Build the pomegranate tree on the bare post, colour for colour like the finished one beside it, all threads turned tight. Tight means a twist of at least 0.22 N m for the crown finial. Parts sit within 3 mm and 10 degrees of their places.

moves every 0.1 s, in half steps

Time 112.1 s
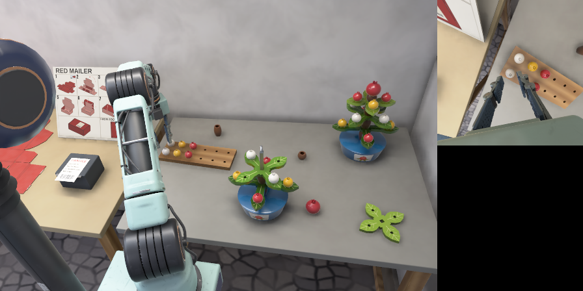C540 R422703503501600500588500547037e435598423

R500502500
hold
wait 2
R502516499
R502532499
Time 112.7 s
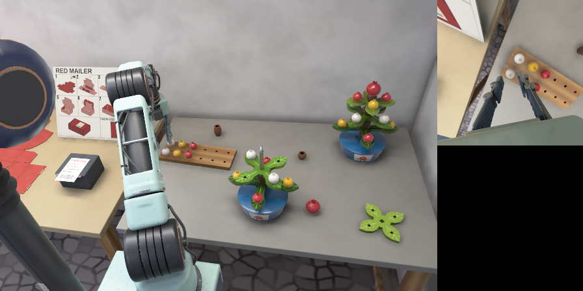C540 R422704503500600500588500547037e435599423

R502544499
R500546500
R500536500
R498520501
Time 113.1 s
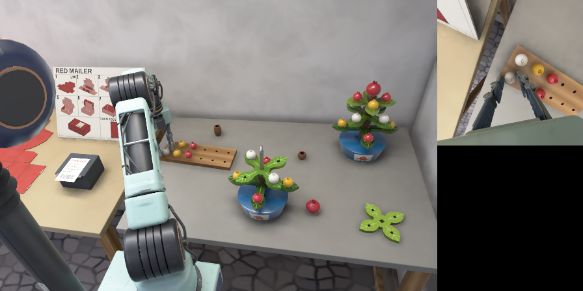C540 R422714503500600500588500547037e435603425

R500506500
hold
hold
R500500500500500500483
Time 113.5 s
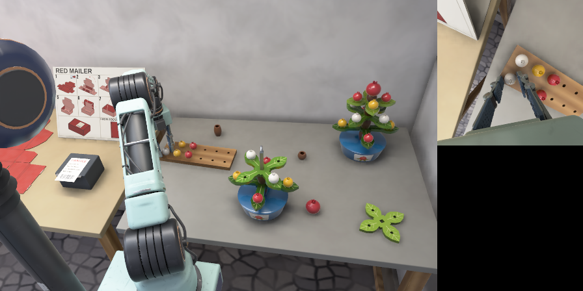C540 R422714503500600500588500547037e434603426

hold
hold
hold
R500496500
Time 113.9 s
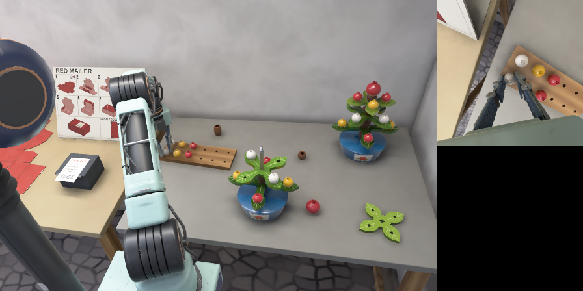C540 R422714503500600500588500547027e434603426

R500482500
R503464500
R513444497
R532434494
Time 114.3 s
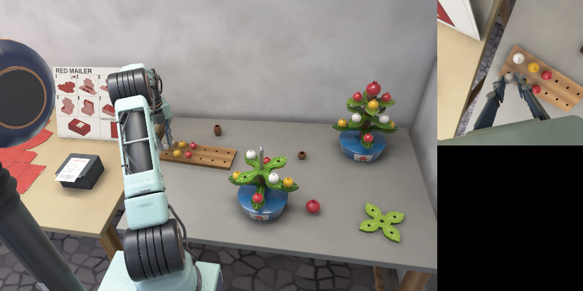C540 R424705503500600500588500547027e435599423

R560436487
R586442483
R599448480e540460473
R601456479
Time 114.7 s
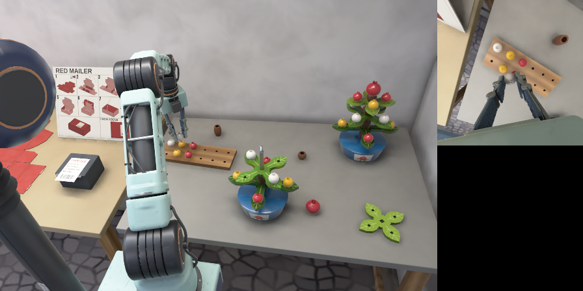C540 R440694500500600500588500547027e443590418

R604462479
R608464478
R606468479
R608468478
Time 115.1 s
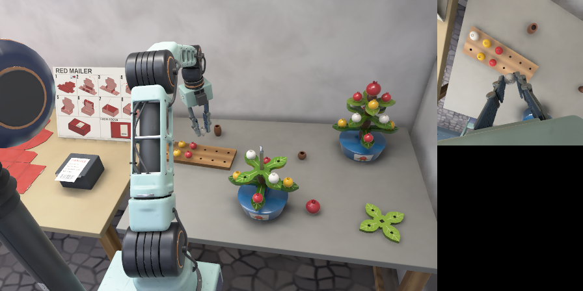C540 R465686494500600500588500547027e453584413

R608470475
R605468472
R602470467
R602468462
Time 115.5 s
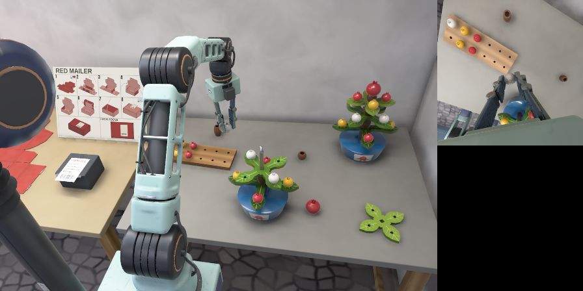C540 R485680489500600500588500547027e462581408

R598468454
R593468446
R585468437
R579468426
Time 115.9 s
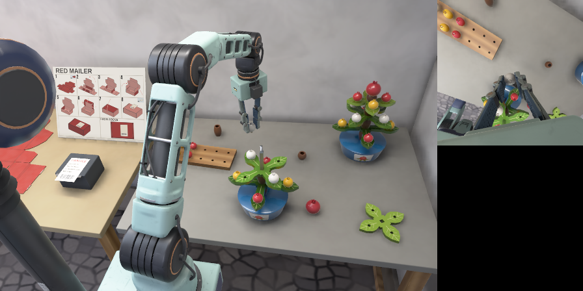C540 R505673478500600501588500547027e469577401

R566470414
R552474404
R540478399497500500500
R536482398
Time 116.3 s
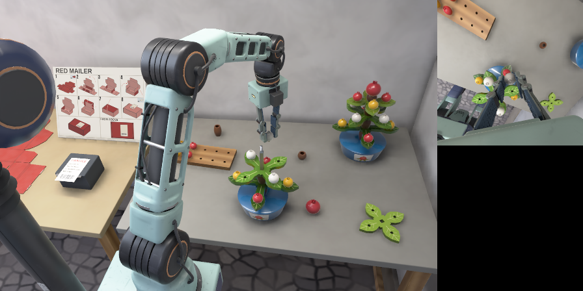C540 R518667458500600501588500547027e471569387

R529494411
R523506432
R514512461
R507514483
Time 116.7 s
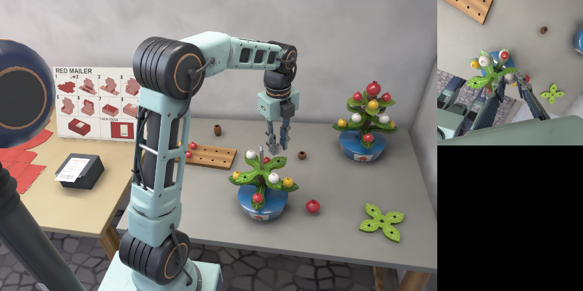C540 R523667442500600500588500547027e470565379

R500510497
R500504500
hold
hold
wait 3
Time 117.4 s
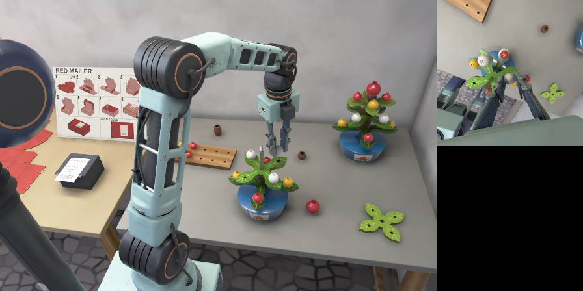C540 R523668442500600500588500547027e470565379

R500516500
R502530499
R502534499
R500528500
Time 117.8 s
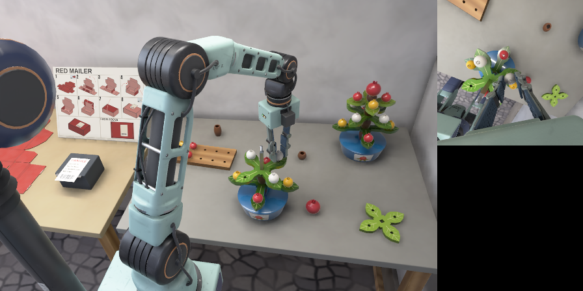C540 R523673442500600500588501547027e471566381

R500520503
R498516501
hold
hold
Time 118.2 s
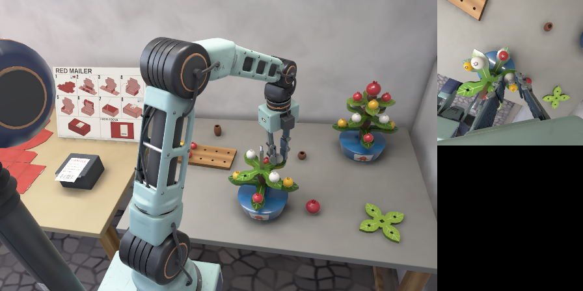C540 R523677442500600500588500547027e472567382

hold
R500502500500500500510
hold
hold
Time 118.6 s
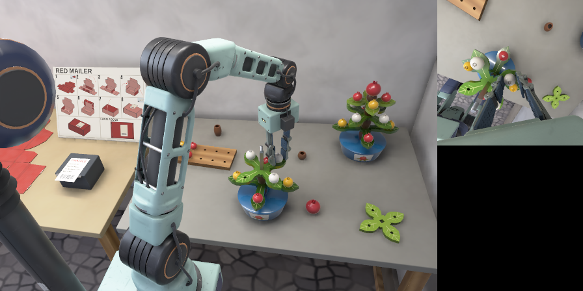C540 R523677442500600500588500547037e472567382

hold
R500488500
R500466500
R498450510
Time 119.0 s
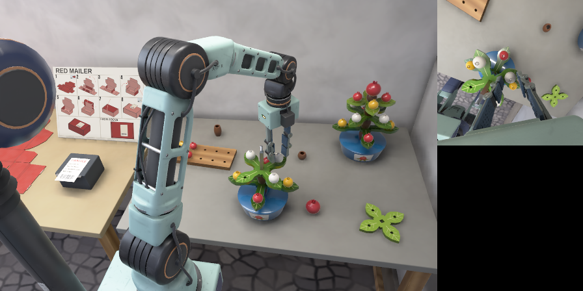C540 R523672442500600500588500547037e471566381

R493446525
R485458550
R476474579500498500500
R463492598500496500500
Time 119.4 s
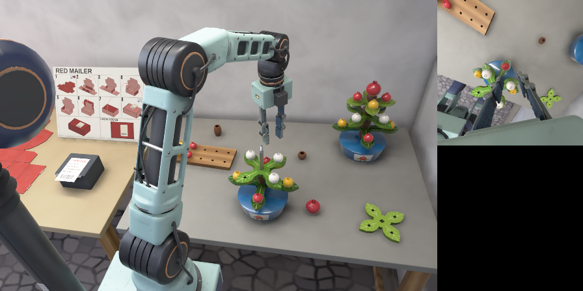C540 R519664456500600500588500548037e470567384

R452512597500496500500
R441526591500496500500
R433538582502496499500e483530554
R425544573503496500500e475526548
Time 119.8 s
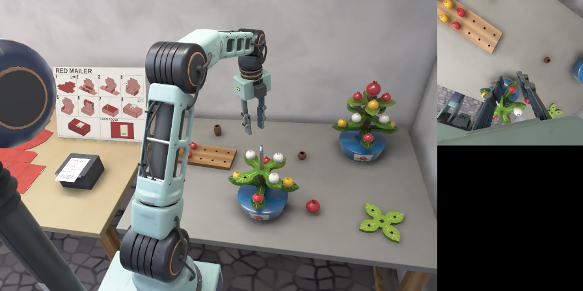C540 R505671474500600499586500551037e469574397

R418544564503496500500e476522542
R415542558502496499500
R410538555500494500500
R407534552501494502500
